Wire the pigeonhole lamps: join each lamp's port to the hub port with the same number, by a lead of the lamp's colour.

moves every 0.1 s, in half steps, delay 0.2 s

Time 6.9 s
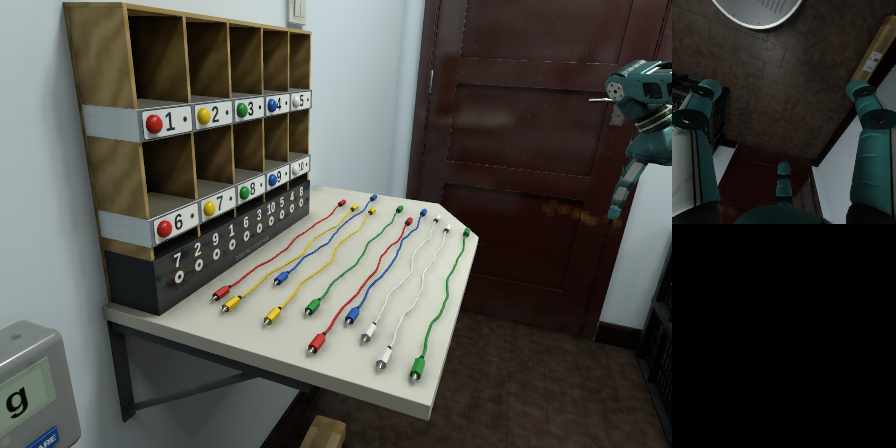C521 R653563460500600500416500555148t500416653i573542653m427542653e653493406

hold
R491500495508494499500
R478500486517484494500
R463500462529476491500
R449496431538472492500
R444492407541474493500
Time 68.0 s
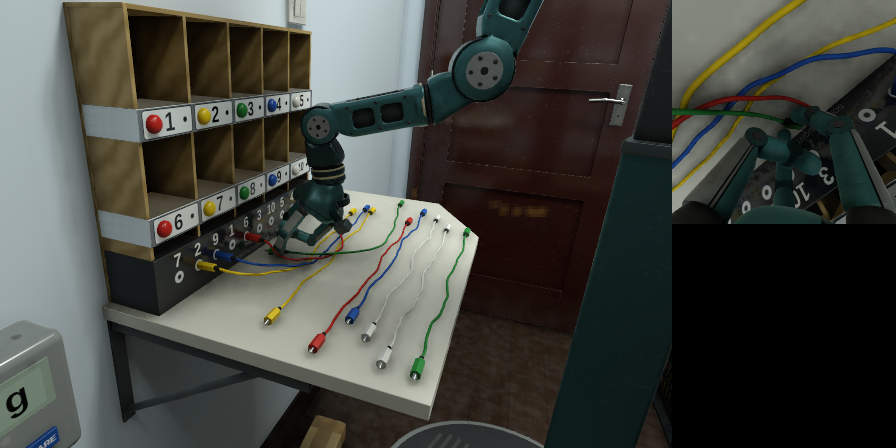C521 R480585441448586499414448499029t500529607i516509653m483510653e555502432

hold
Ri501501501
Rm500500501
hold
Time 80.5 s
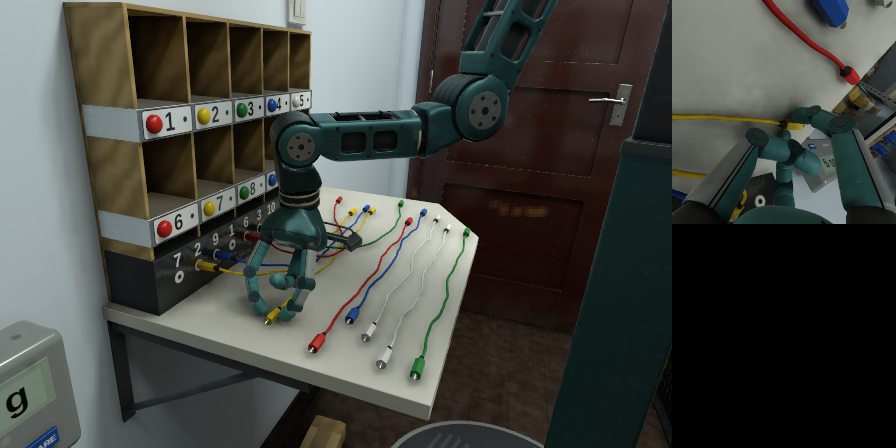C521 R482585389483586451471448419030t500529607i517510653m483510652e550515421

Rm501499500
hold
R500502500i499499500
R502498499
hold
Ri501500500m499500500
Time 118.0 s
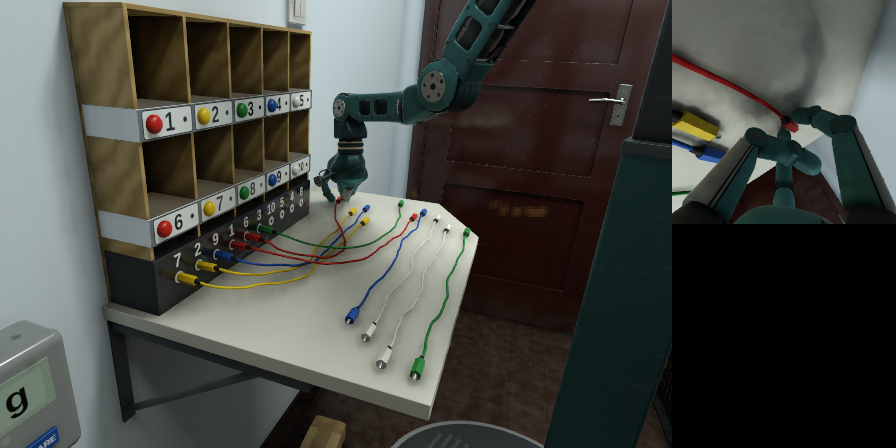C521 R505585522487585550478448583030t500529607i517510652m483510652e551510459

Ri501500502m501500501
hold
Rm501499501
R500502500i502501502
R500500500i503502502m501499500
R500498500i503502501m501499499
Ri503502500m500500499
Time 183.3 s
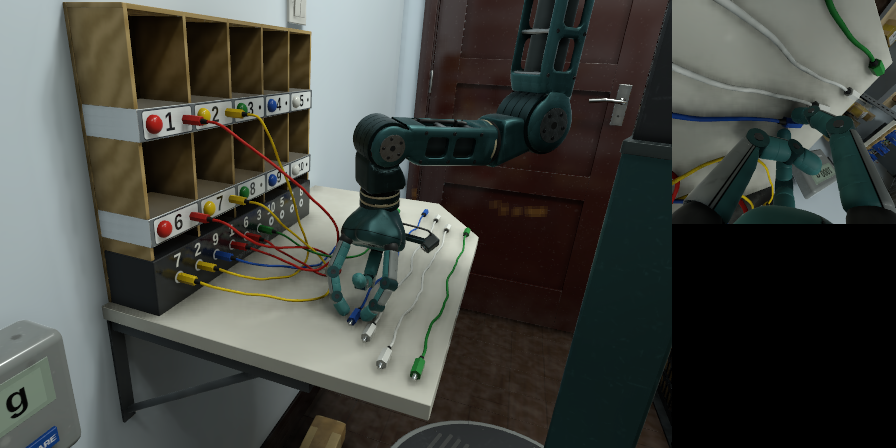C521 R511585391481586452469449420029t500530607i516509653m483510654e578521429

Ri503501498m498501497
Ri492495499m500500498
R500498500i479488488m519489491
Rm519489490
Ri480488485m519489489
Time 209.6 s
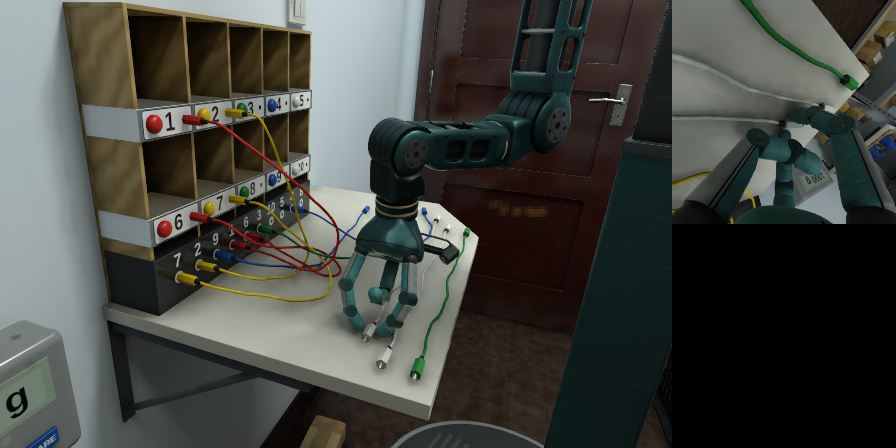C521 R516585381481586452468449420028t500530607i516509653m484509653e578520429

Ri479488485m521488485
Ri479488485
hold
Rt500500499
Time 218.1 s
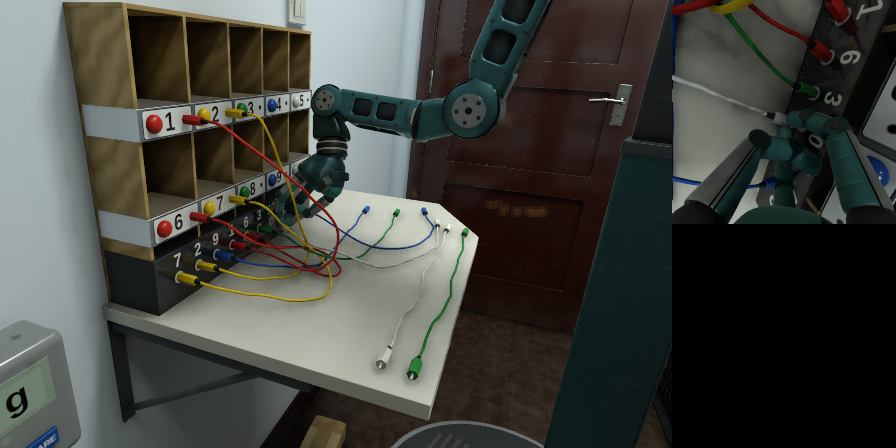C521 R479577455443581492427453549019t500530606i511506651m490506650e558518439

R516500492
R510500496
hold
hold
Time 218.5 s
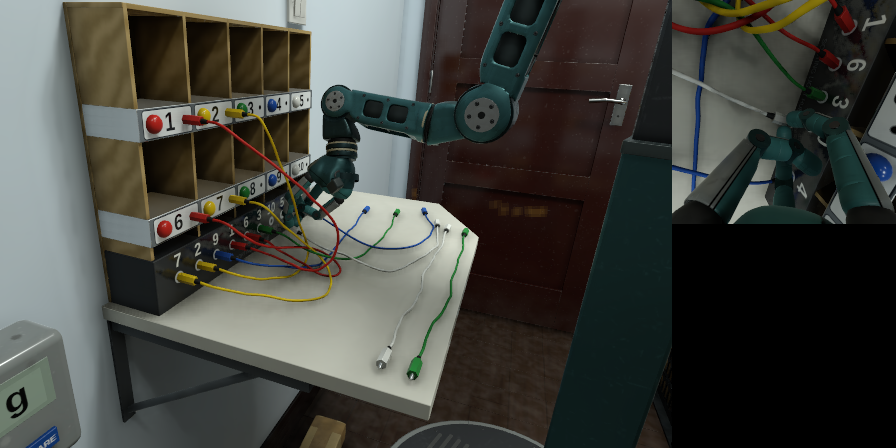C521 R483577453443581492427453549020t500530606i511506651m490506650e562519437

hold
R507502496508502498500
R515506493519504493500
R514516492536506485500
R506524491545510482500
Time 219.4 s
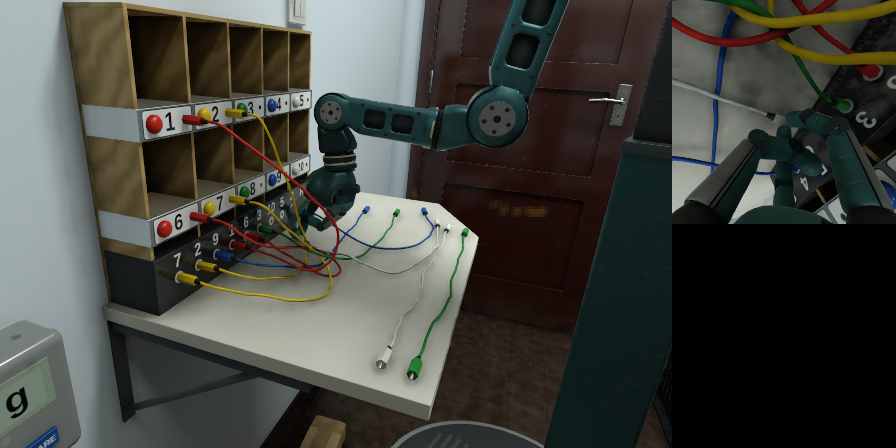C521 R486582452453586520423449539020t500530606i511506651m490506650e564519432

hold
hold
hold
Ri497498496m503498496
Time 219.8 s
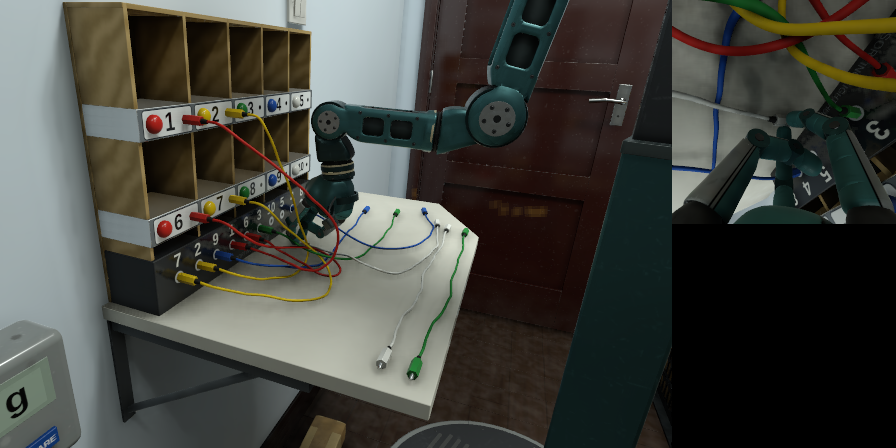C521 R486584452454585523423448538020t500530606i511506651m490506650e564519432

Ri511506499m489506498
Ri511506498
Ri511507499m489506498
Ri504502502m495503503
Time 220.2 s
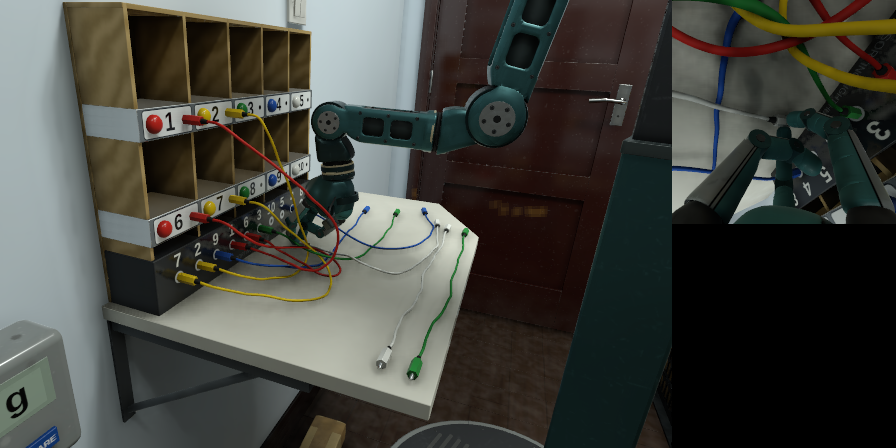C521 R486584452454586523423448538021t500530606i511507649m489506648e564519432

Ri498499503m501500504
Rm504498504
Ri496498502m504498502
hold
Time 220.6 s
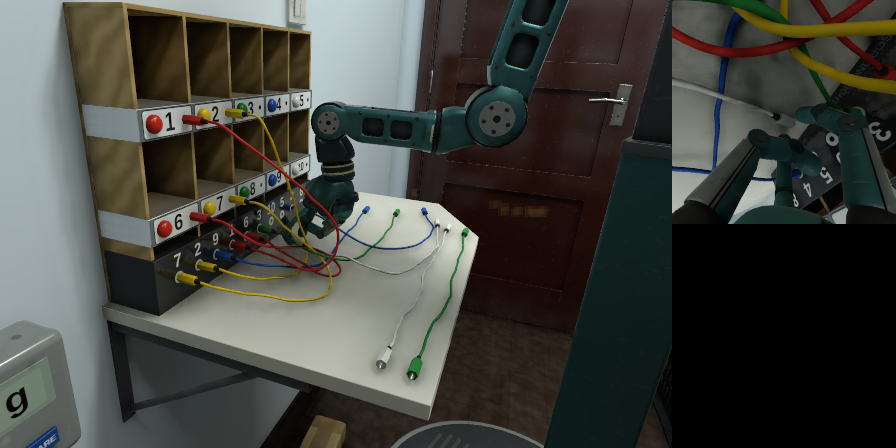C521 R486584452454586523423448538036t500530606i521512651m479512650e564519432

hold
hold
R504484502501488502500
R508468505502478503500
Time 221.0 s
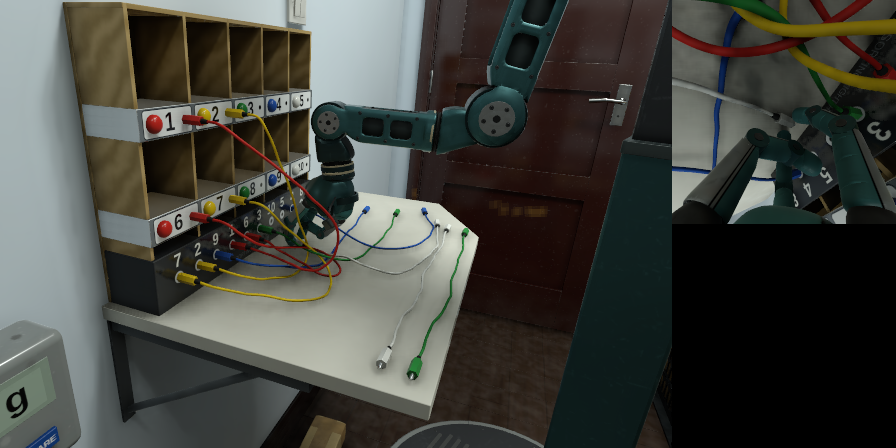C521 R486584452454586523423448538030t500530606i517510653m482510652e564519432

R507462503503478505500
R501462502502482508500
R500476500500488504500
R500492500501496502500
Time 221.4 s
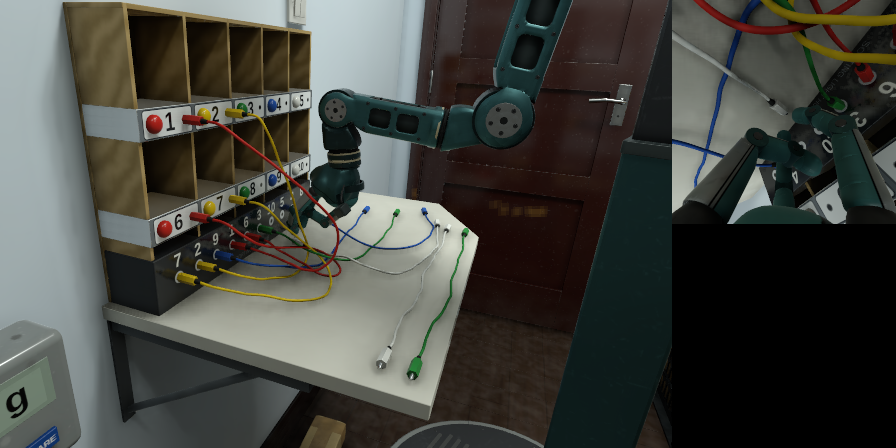C521 R487578453448584517420445526030t500530606i517510653m482510652e567520431

hold
hold
R504518491499508494500
R508534486496514490500
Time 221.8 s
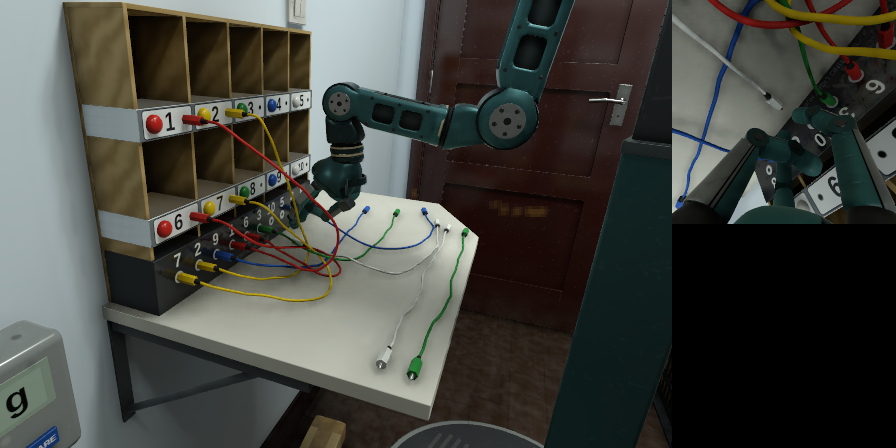C521 R487576453446583516421444524030t500530606i517510653m482510652e568520431

R505540490498510492500
R501538494498506497500
R501528497
R502516499500500500500
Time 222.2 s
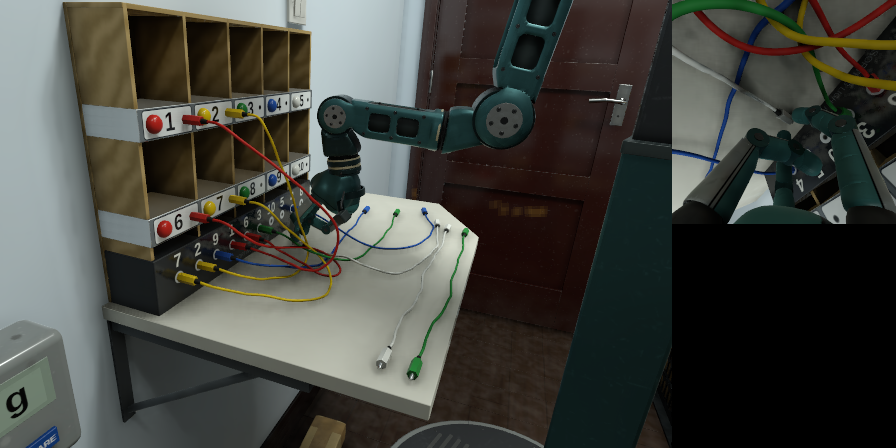C521 R488583451452586518420449530030t500530606i517510653m482510652e566520431

hold
R503504501
hold
hold
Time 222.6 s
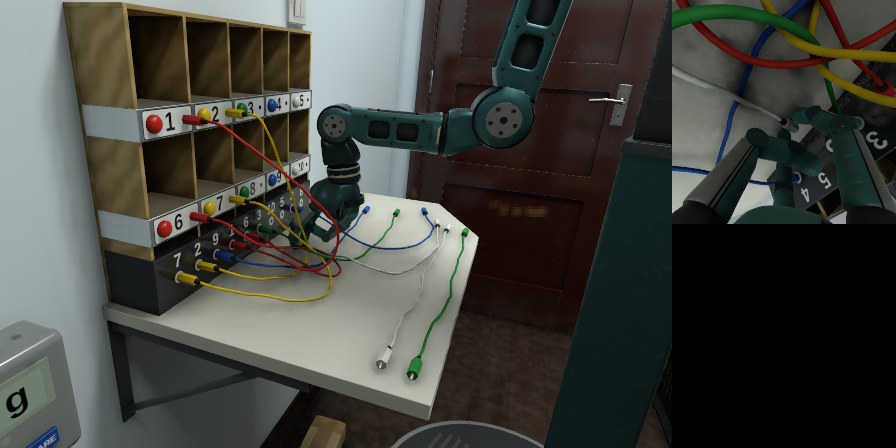C521 R488585450452586518420448531030t500530606i517510652m482510652e566520431

R501500502
R502498503i500500501
hold
hold
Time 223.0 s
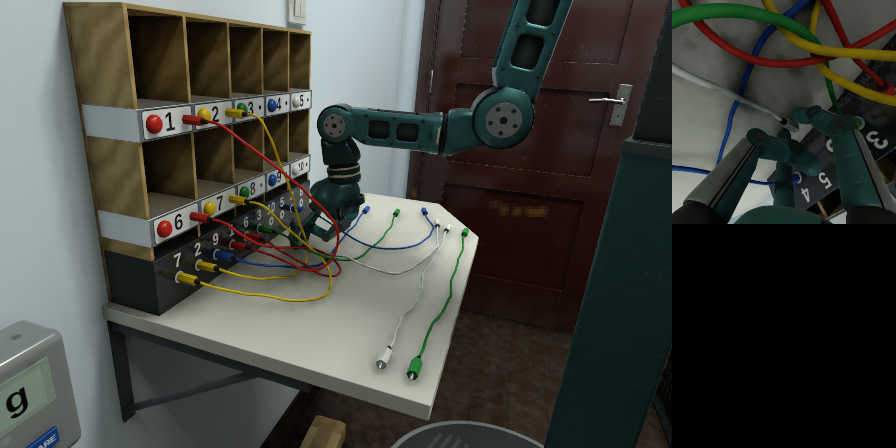C521 R488585451452586518420449531030t500530606i517510653m482510652e566520431

Ri499500500
Ri499499499
Ri491495499m509495501
Ri478487487m521488488
Ri478488486m522488486
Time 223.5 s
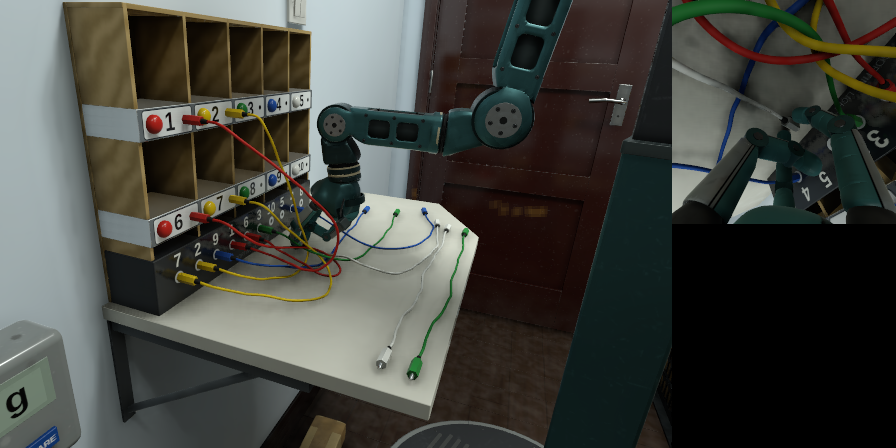C521 R489585451452586518420449531030t500530606i517510653m483510652e566520431

R502500499i479488485m521488485
Ri479488484m521488485
R500500500
hold
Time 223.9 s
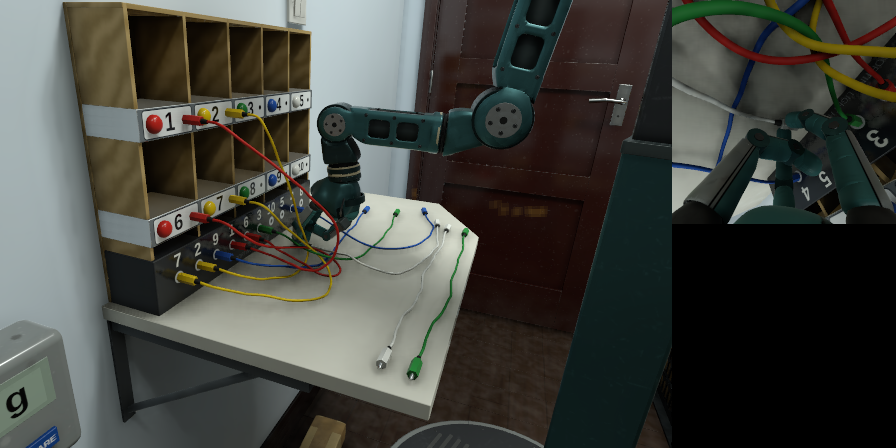C521 R489585451452586518420449531020t500530606i509505650m488507651e566520431

hold
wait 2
R500498500
R500494500
R502478499
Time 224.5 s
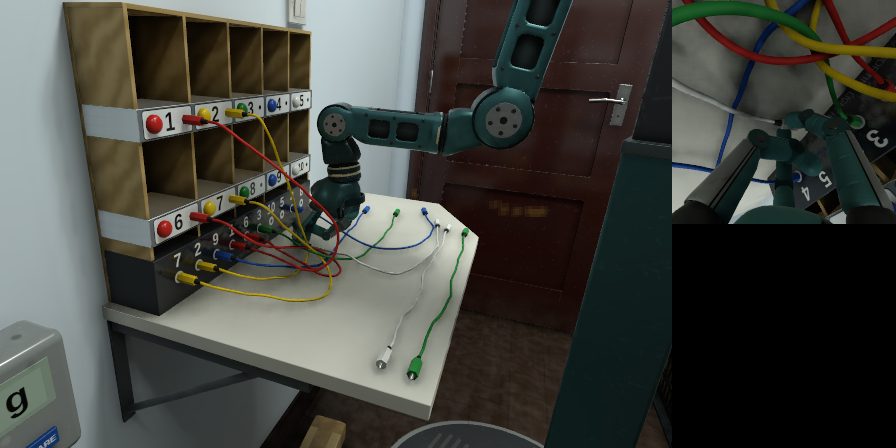C521 R489585451452586518420449531020t500530606i509505650m488507651e566520431

R511464498498498501500
R550466493496492500500
R591476489490488499500
R618484482487486498500
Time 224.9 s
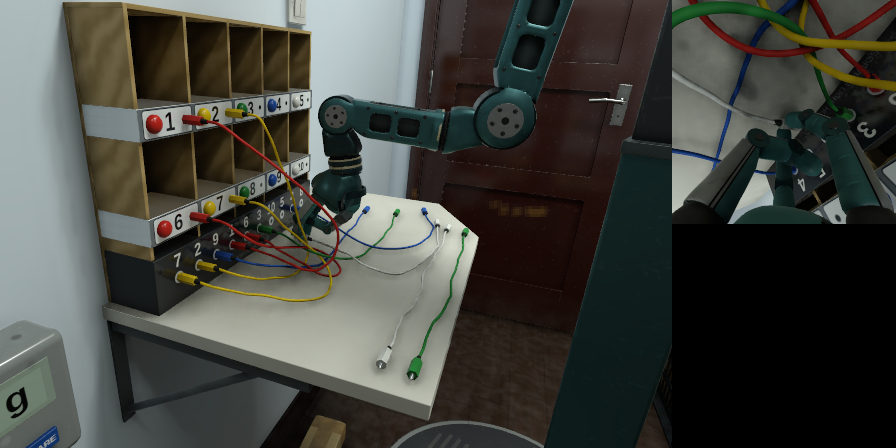C521 R489581450452586518420449530020t500530606i509505650m488507651e567520431

R616488478486488499500
R571474475480492510500
R515460479473494521500
R450470498474500518500
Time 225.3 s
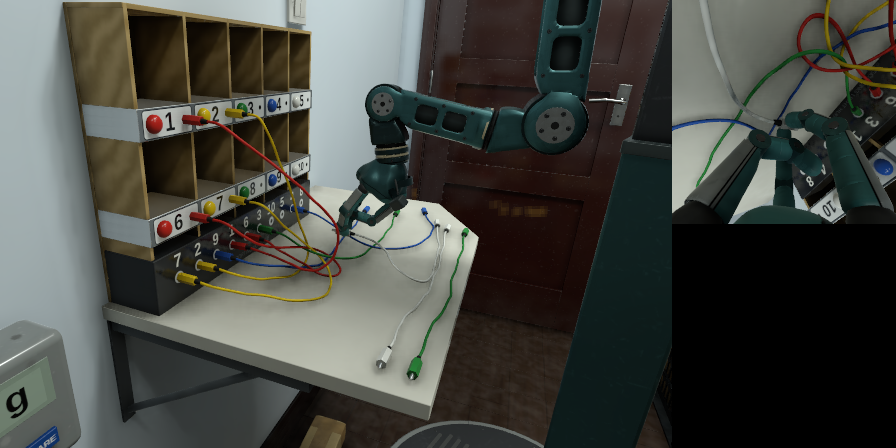C521 R512576447451587505417452527020t500530606i509505650m488507651e587520425

R400490521480508510500
R382508537484512500500
R390518542487514494500
R413518534491512494500
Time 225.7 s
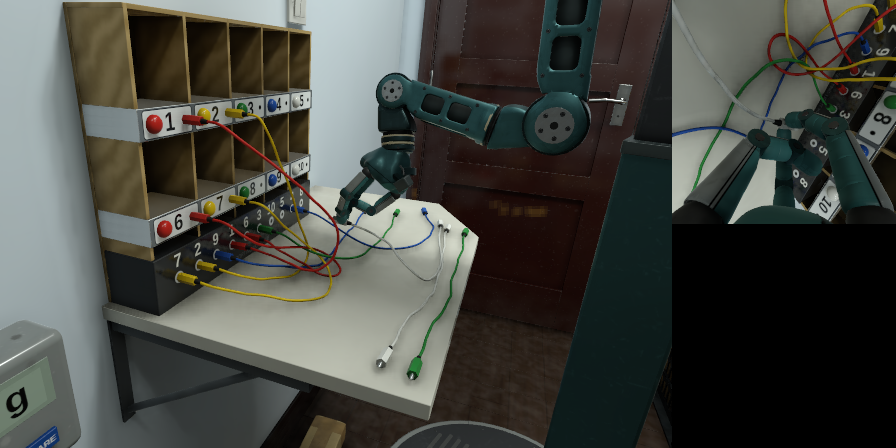C521 R504570445441580491423447536020t500530606i509505650m488507651e582520426

R440512520496508493500
R470506509498504497500
R492502502499502498500
hold
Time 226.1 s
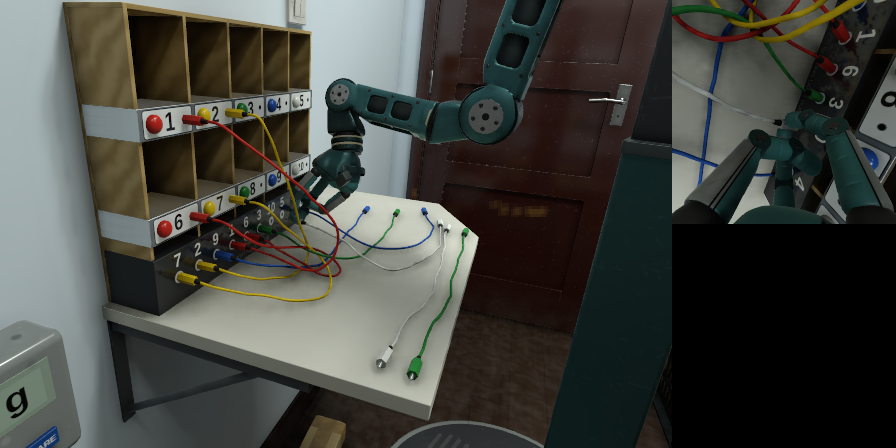C521 R485574453444582490424454547020t500530606i509505650m488507651e562519436

hold
R488508507502496508500
R475514513506492513500
R477510512
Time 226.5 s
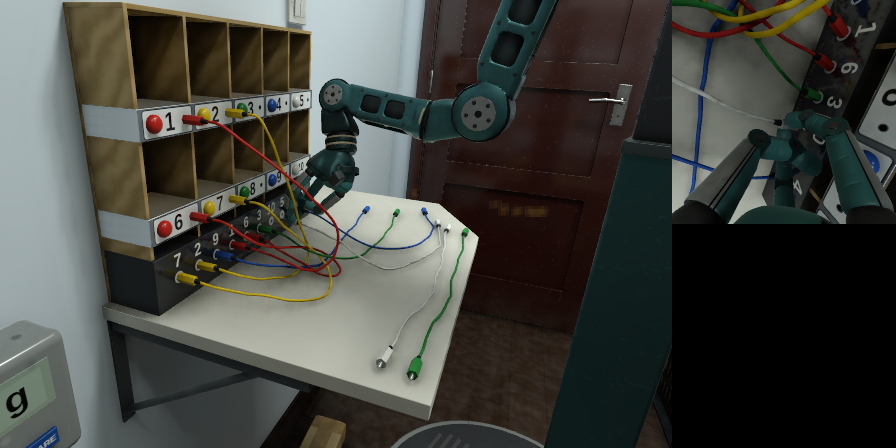C521 R484574453444583490424455547020t500530606i509505650m488507651e561518437

R484504508
R485498507
R485496507
R487494506501500502500
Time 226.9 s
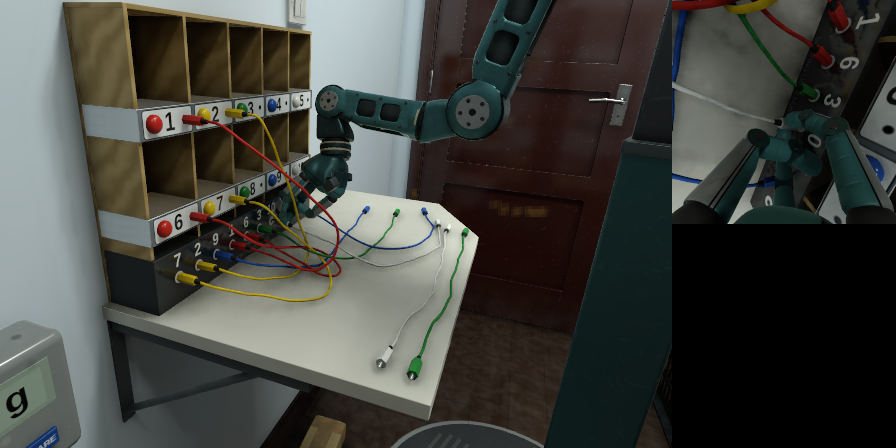C521 R479576455440579490425450544020t500530606i509505650m488507651e559518438

hold
R489496505
hold
hold
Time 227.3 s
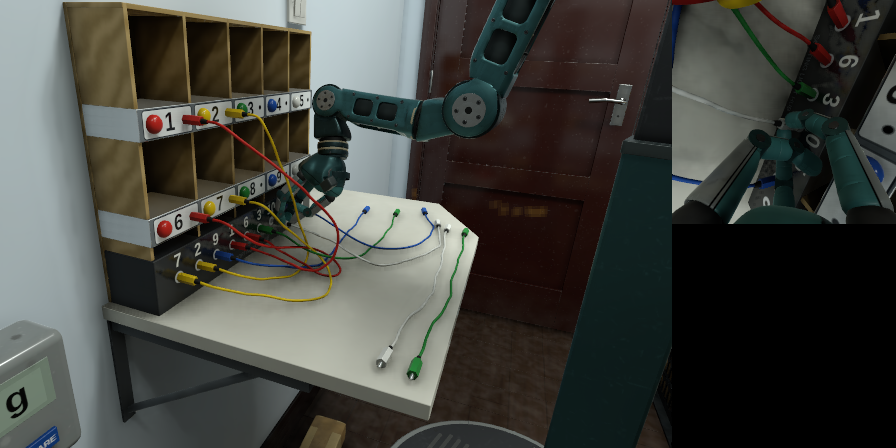C521 R478576455441580489425450543020t500530606i509505650m488507651e557517439

hold
R490494506
R488494507
R486494508
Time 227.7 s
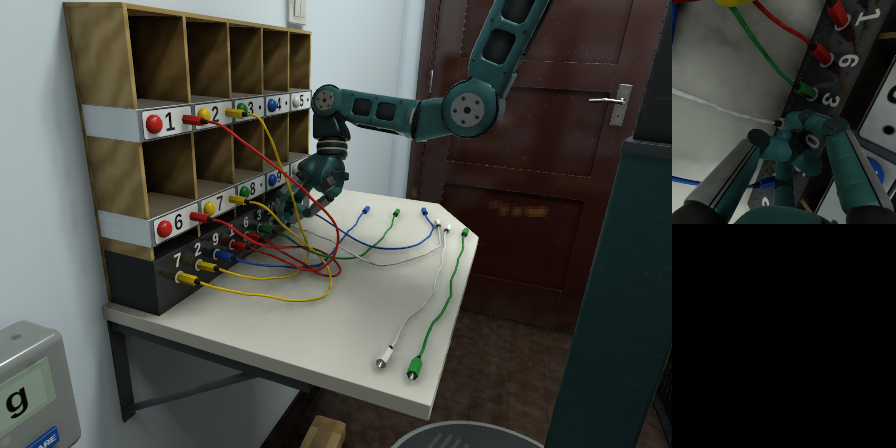C521 R478577456441580489425450543020t500530606i509505650m488507651e557517439

R484494508
hold
R485496509
hold
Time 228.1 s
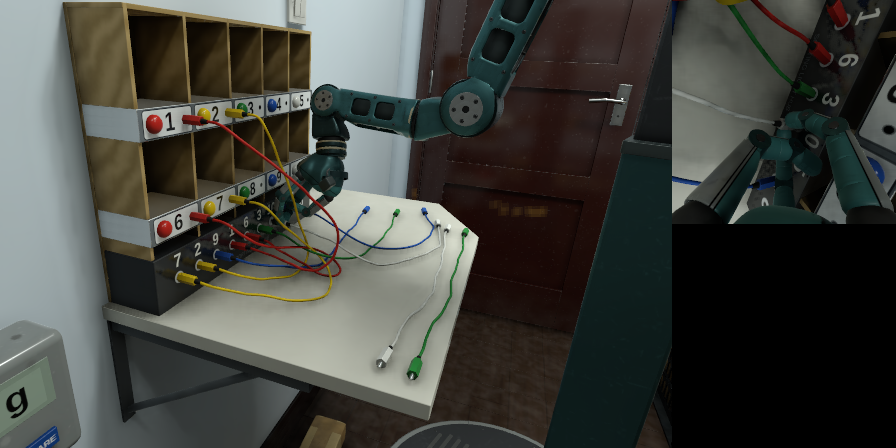C521 R478577456441580489424451543020t500530606i509505650m488507651e556517440

hold
hold
Ri496498495m504498496
Ri511506498m489506498
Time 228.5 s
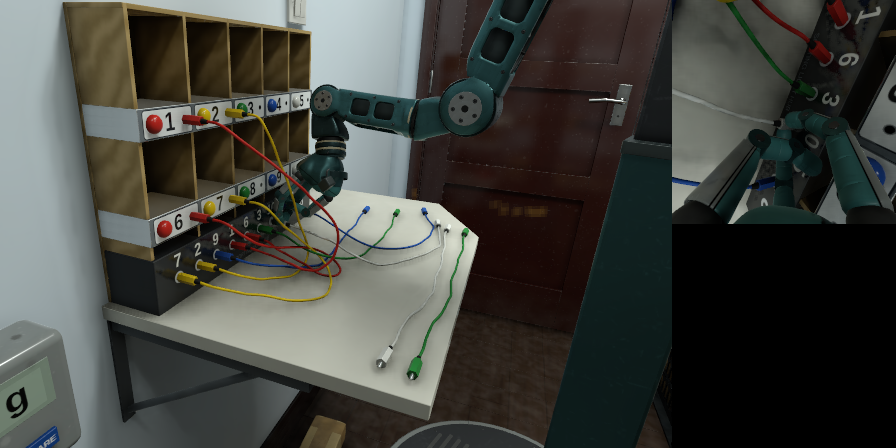C521 R477577456441580489424451543020t500530606i509505650m488507651e556517440

hold
Ri510506498m488507499
Ri506504502m492505503
R498498501i501501503m494503506
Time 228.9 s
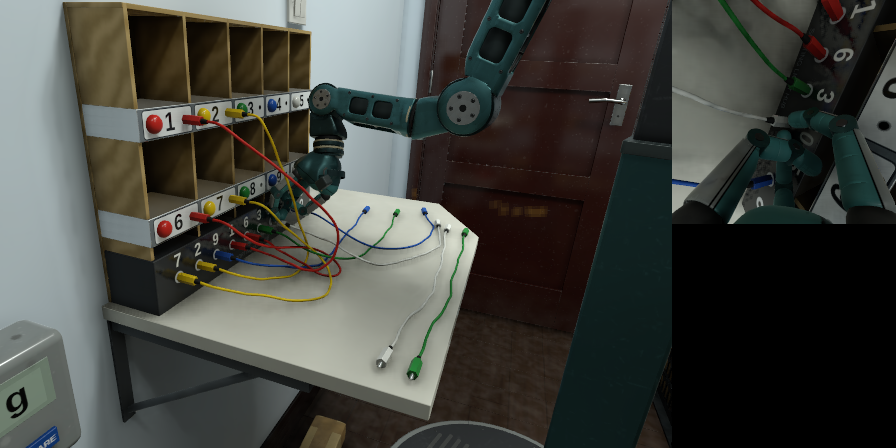C521 R476576457440580489425450543028t500530606i515509647m484509648e555517440

R497498502i499499503m502499504
Rm506496503
Rm508496502
Rm506496501
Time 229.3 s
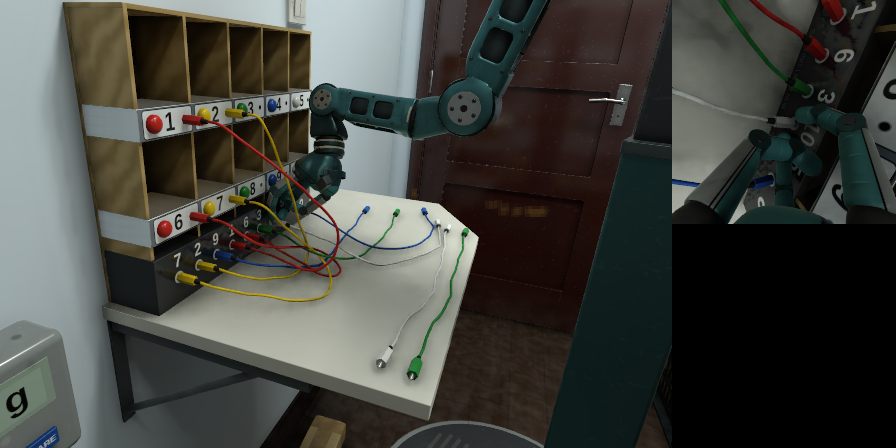C521 R476576457440580490426450544035t500530606i520512650m480512651e556517440

Rm502499500
Rm497501498
Rm495503498
hold
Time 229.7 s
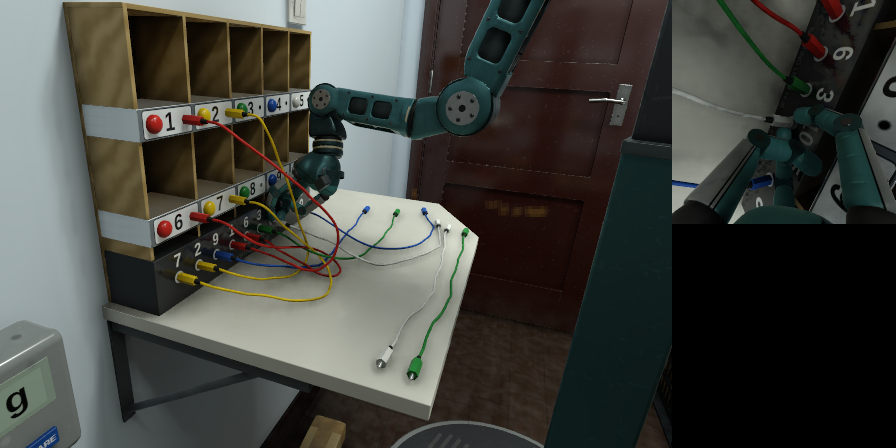C521 R475576457440579490426449544028t500530606i519511650m487507653e555517440

Ri498499502m495503502
Rm494504504
Rm494504505
Rm494503505
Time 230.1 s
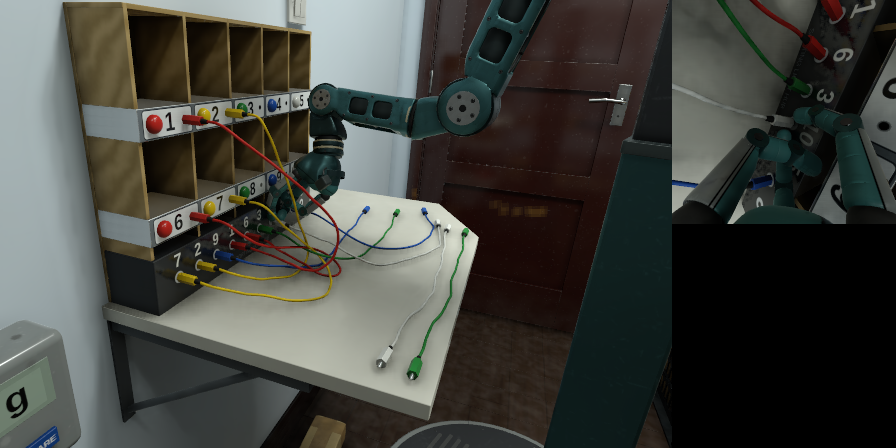C521 R476576457440579490425449543030t500530606i519511651m484509651e555517440

hold
hold
Rm496502500
Rm496502498
Rm496502497
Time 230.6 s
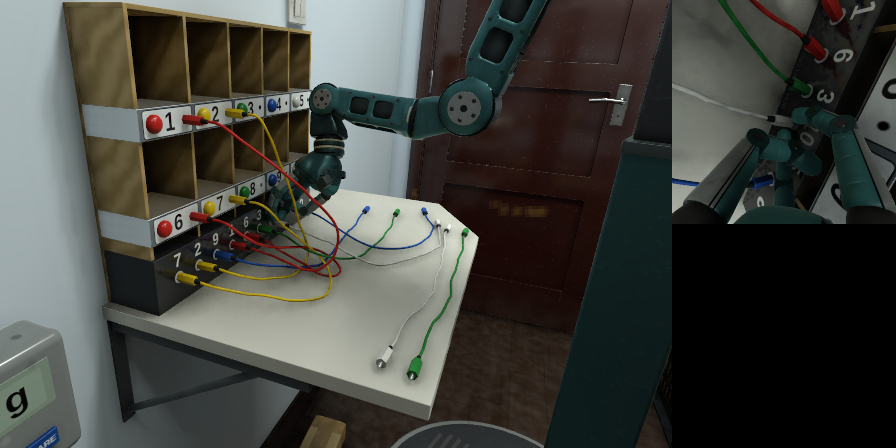C521 R476576457440579490425450543030t500530606i517510652m483510655e556517440

Rm496502496
Rm497502497
Rm497501500
Rm498501505
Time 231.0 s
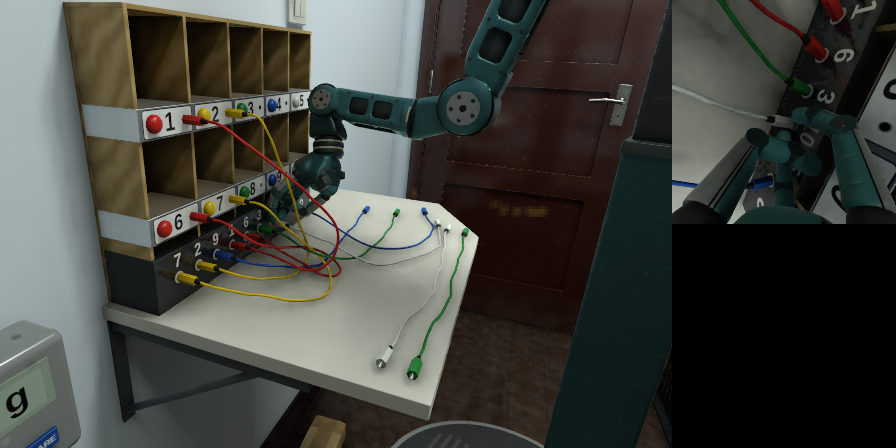C521 R476576457440580490425450544030t500530606i517510652m483510650e556517440

R504502500500502500500m504498503
R515506493499504498500m508495502
R525510487499506498500m505497502
R528510485499506498500m499500501
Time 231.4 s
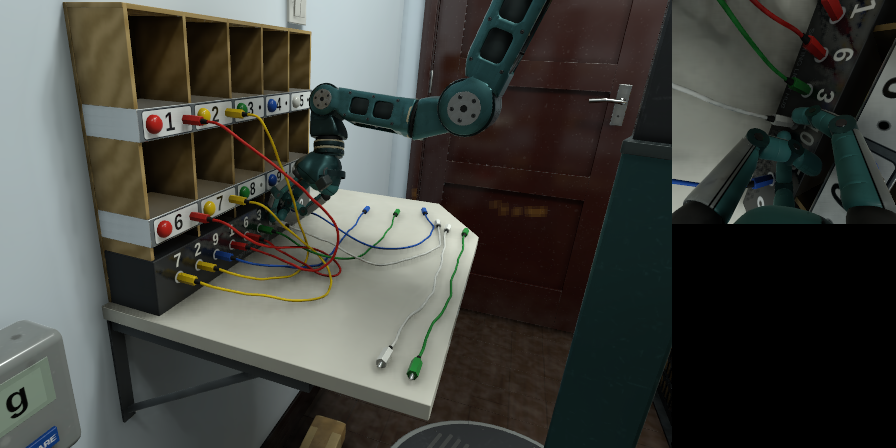C521 R476576457440579490426449544031t500530606i517510652m482510652e556517440

R522506489499504498500m496502500
R511502495
hold
hold
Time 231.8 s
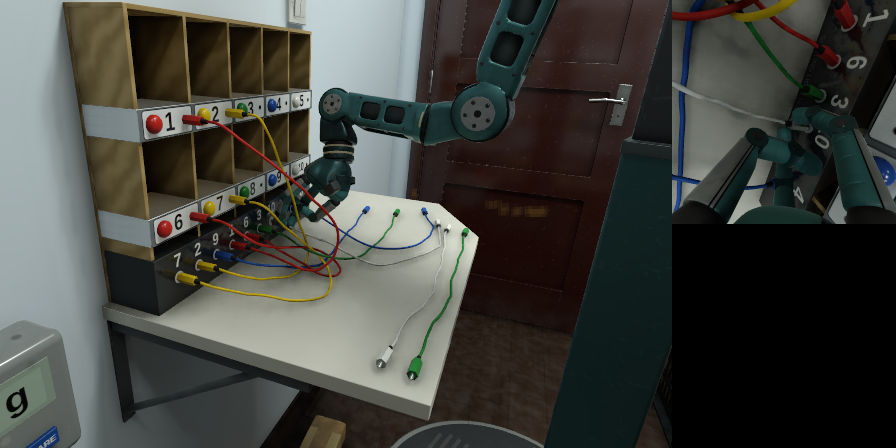C521 R481578454441580492427451547028t500530606i517510652m485509653e561518437

hold
Ri482490492m519489491
Ri479488487m522487486
Ri480488487m521488486
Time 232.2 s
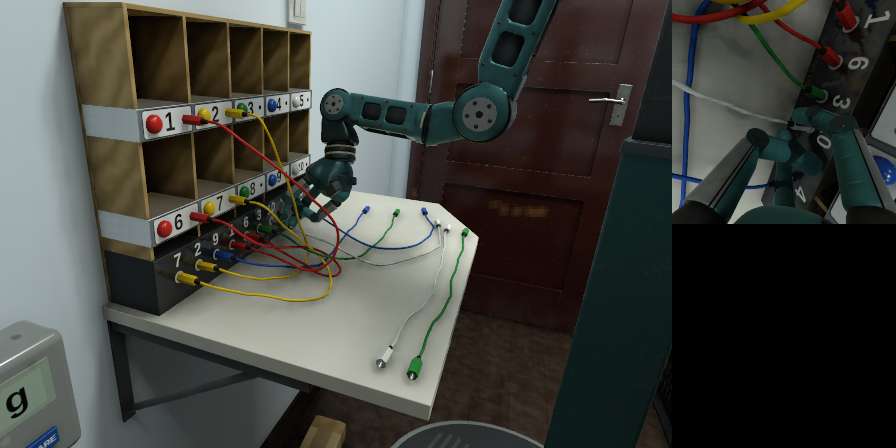C521 R482578454441580492427451548029t500530606i517510652m483510653e561519437

Ri480488484m520488484
hold
hold
hold
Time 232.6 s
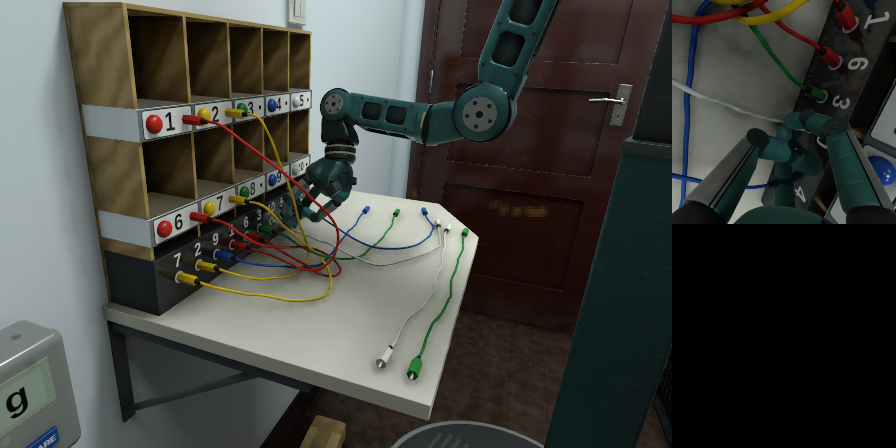C521 R482578454441580492427451547016t500530606i509505649m493504649e561519437

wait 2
R494498501
R490496504
R484492508
R478488511
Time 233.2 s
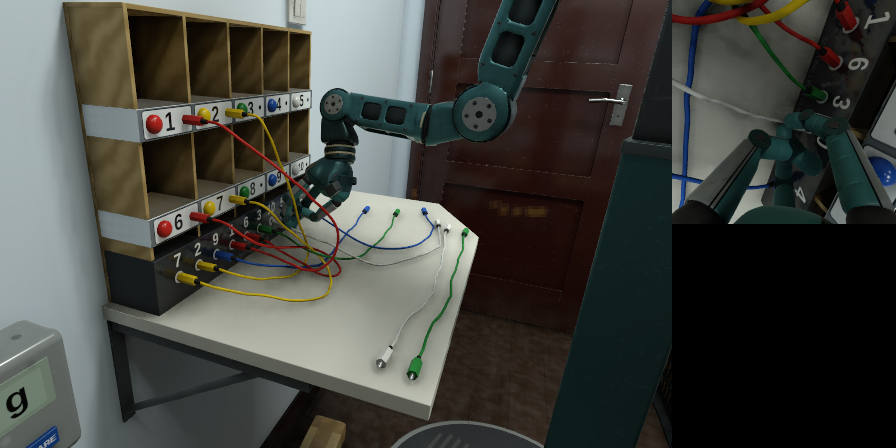C521 R482578454441580492427451547016t500530606i509505649m493504649e561518437

R476488510
R473490510
R477496509
R474496511
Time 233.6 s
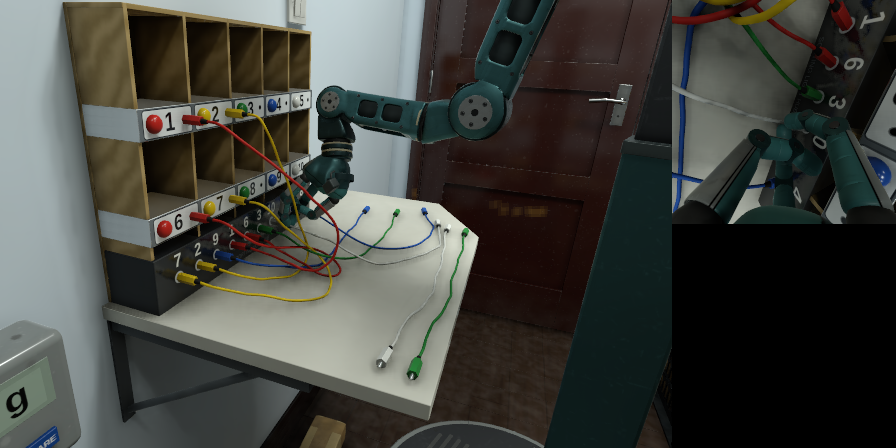C521 R480577454442581491426452547015t500530606i508505648m493504648e559518438

R472496515
R470494516
R468492520
R466490521
